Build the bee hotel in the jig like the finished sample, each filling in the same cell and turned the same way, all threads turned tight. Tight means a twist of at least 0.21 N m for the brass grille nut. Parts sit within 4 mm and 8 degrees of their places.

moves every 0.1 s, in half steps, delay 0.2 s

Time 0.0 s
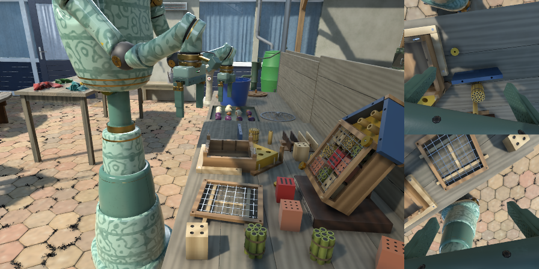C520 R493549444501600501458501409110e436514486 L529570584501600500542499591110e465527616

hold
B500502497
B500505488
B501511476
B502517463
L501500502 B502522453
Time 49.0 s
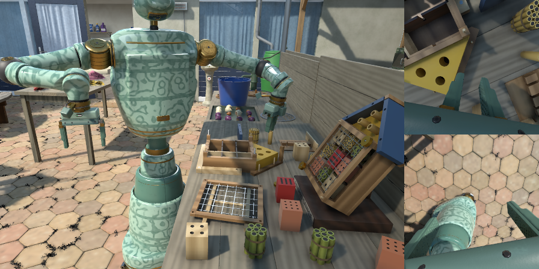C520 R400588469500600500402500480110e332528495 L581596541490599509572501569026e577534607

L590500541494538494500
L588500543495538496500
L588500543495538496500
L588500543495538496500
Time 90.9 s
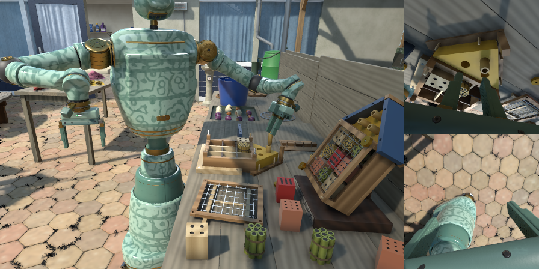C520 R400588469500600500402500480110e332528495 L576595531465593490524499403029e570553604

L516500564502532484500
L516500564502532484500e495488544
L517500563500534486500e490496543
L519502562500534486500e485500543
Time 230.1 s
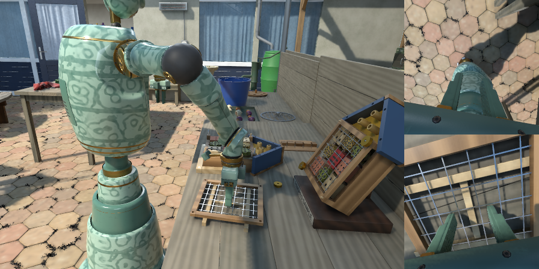C520 R523623442500600500519500598050e489513410 L440589638500600500589500454029e370549650

R499498498
hold
hold
R500500500
R500500500500500500476
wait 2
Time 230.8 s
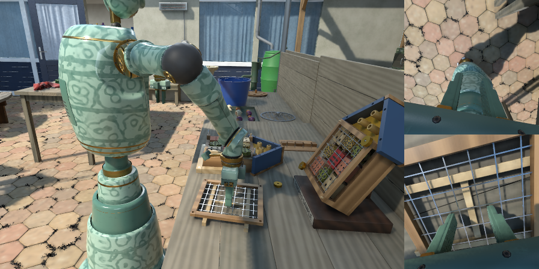C520 R523623442500600500519500598048e489512410 L440589638500600500589500454029e370549650

hold
R500496500
R500482500
R500464500500502500490
R500442500
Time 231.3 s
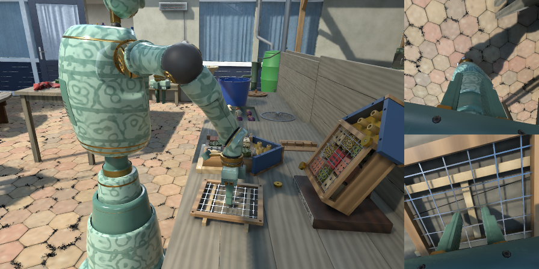C520 R524621442500600500519500598032e489511410 L440589638500600500589500454029e370549650

R501424502500500500500
R501410509
R499406520
R503430551500498500500
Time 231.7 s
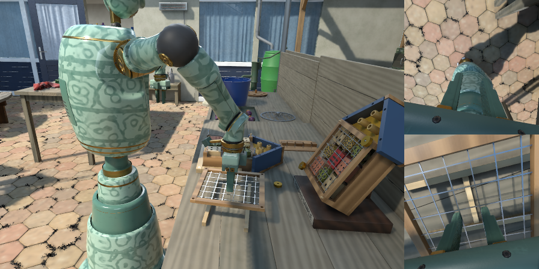C520 R524607442500600500520500598031e485499410 L440589638500600500589500454029e370549650

R506460582500496500500
R510486599501496502500
R511498603501496502500
R509502604502496499500
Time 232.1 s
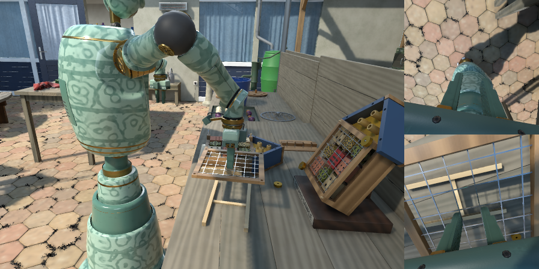C520 R525596458500600499518501598031e487500411 L440589638500600500589500454029e370549650

R507502605502496499500
R509502604500496500500e536652543
R511502603500496500500
R510502606499494498500
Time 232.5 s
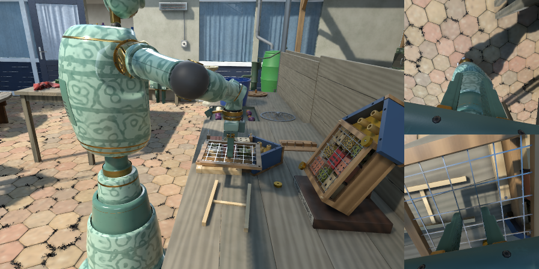C520 R527596483499600500515500599031e495530416 L440588638500600500589500454029e370549650

R507502605
R507500605502496499500
R508502603502496499500
R507502598502496499500
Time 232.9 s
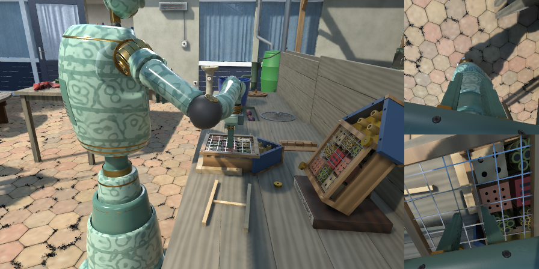C520 R529597506500600500511500599031e505549434 L440589638500600500589500454029e370549650

R507500591500496500500
R506500570500496500500
R502500547
R500500522
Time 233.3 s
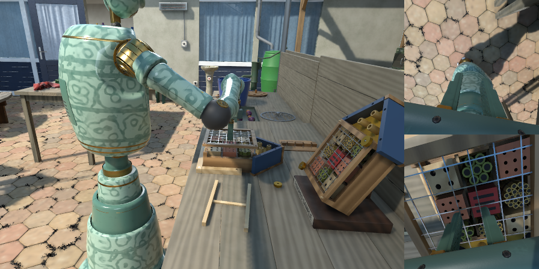C520 R530597523500600499509501600031e512554453 L440589638500600500589500454029e370549650

hold
hold
hold
hold
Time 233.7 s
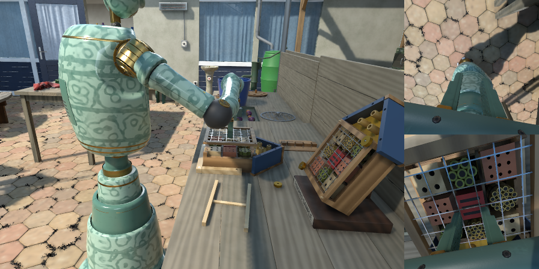C520 R530597525500600500509500600031e512554456 L440589638500600500589500454029e370549650

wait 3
R499502498
R499504498503500501500
R501506497
R499508498
R499510498
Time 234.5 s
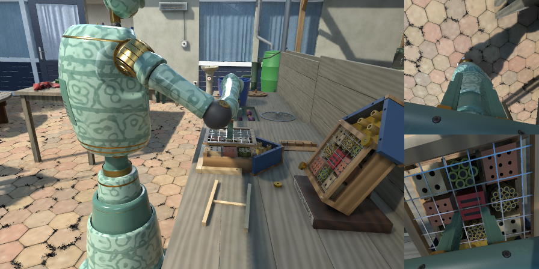C520 R530598525500600501508499600031e512555455 L440589638500600500589500454029e370549650

R497510499
R500512500
R500512500
R500512500
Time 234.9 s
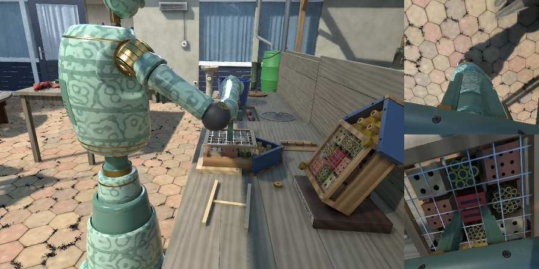C520 R530600524500600500509500600031e511557455 L440589638500600500589500454029e370549650

R499512498
R499512498
R499510498
R499510498
